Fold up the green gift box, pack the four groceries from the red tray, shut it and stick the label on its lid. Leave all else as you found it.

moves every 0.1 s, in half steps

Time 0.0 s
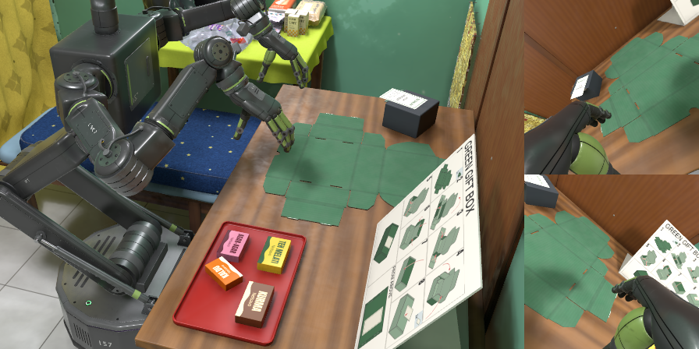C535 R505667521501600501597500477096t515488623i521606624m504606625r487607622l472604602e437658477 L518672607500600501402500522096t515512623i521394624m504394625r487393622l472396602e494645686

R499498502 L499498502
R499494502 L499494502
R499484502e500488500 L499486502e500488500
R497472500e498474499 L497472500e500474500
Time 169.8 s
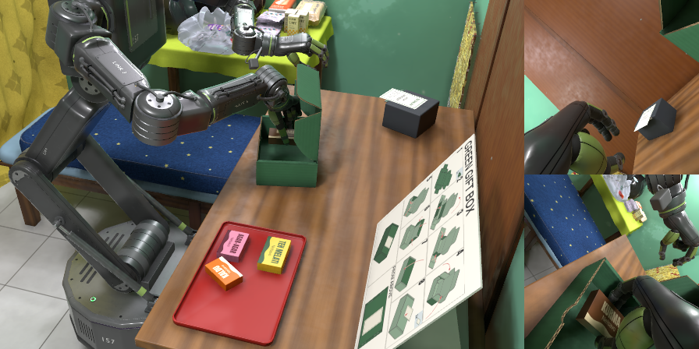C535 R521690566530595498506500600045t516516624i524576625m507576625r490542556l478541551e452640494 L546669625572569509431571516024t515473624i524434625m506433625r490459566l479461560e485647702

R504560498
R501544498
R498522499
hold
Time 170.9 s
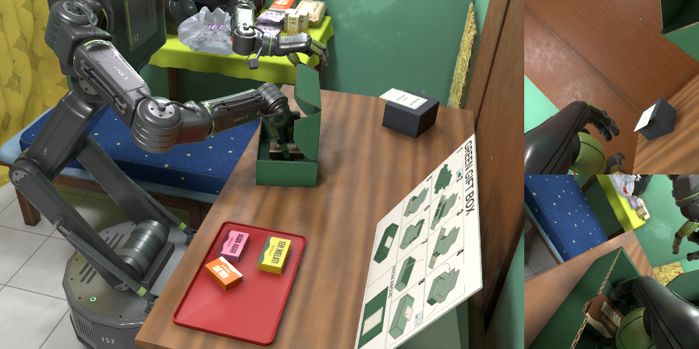C535 R522701566531595499506499600045t516516624i524576625m507576625r490542556l478541551e451645496 L546669625572569509431571516024t515473624i524434625m506433625r490459566l479461560e485647702

R498498499
hold
Rt500507499i500496499m500497499
Rt501500500i500499500m500499500
Rt500498500i500502500m500502500
Rt500496500i500505500m500504500
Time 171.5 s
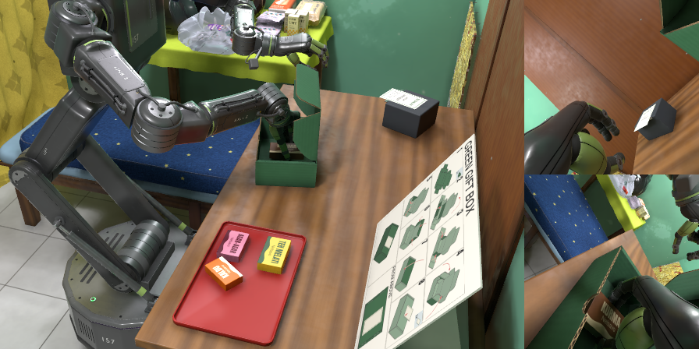C535 R522701565531595499506499600049t516514624i524577625m507577626r490542556l478541551e451645496 L546669625572569509431571516024t515473624i524434625m506433625r490459566l479461560e485647702

Rt500494500i500509500m500509500r500499502l500499501
Ri500507500r500499504l501497503
Rt500497500m500504500l500498505
Rt499500500r500499506
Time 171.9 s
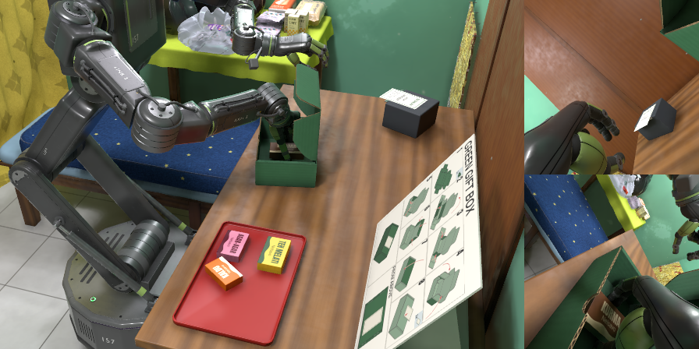C535 R522701565531595498506500600061t516509624i524585625m507585626r490541560l478539555e451645496 L546669625572569509431571516024t515473624i524434625m506433625r490459566l479461560e485647702

R496474499l500500502
R493430499r500499505l501500502e505462486
R485404492498502499500i500499500r500500502
R478414483498508499500r500500502
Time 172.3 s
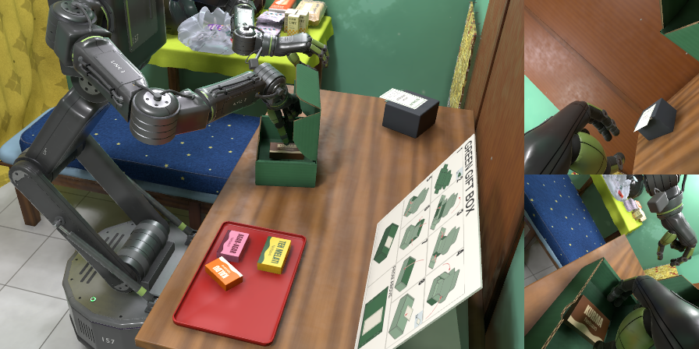C535 R521689565531595498507500600060t515509624i524585625m507585626r490540565l479539557e451638493 L546669625572569509431571516024t515473624i524434625m506433625r490459566l479461560e485647702

R472438468500518500500t500496500i500504500m500504500l500500502
R467464450502528501500i500504500
R463482439502536501500
R465490434500538500500l500500501
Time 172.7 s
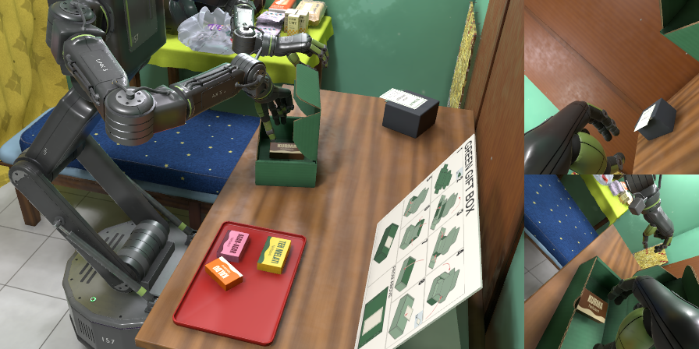C535 R513679553530595491530500595067t515506624i524588625m507588626r490540566l479539559e442633483 L546669625572569509431571516024t515473624i524433625m506433625r490459566l479461560e485647702

R469492433500538500500
R476494431500538500500
R483494429500538500500e449484474
R490494427500538500500
